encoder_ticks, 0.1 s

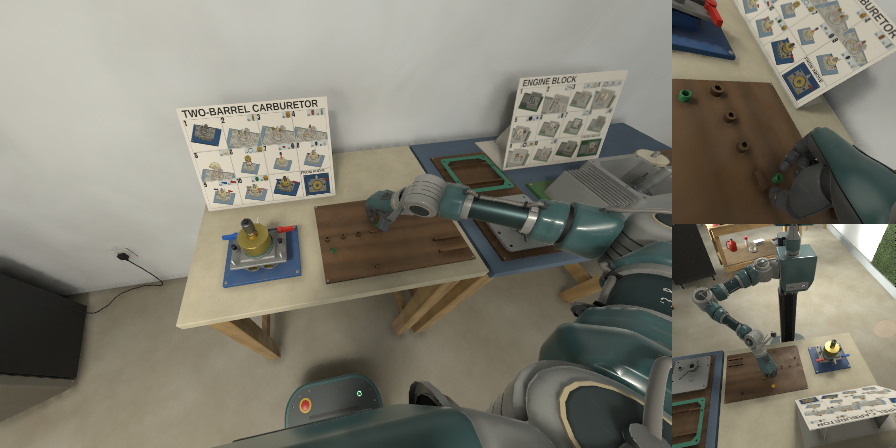R joints 72 68 -90 114 55 -44 27, 520 -210 16, 6 -8 -99, 86 50 1, 12, tips 15 28 125, 15 66 125, 6 44 74, -10 40 66, -22 39 59. Torso joints 681. Base. Head -10 52. Camera 127 -18 548, 60 -10 -79, -17 -98 0
2865,2822,1019,3344,2668,1548,2352,12,15,28,125,15,66,125,6,44,74,-10,40,66,-22,39,59,681,0,0,2048,1934,2640

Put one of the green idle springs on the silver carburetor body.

2864,2819,1020,3344,2665,1547,2355,2,15,35,124,16,61,125,6,44,75,-10,40,65,-21,39,59,681,0,0,2048,1934,2640
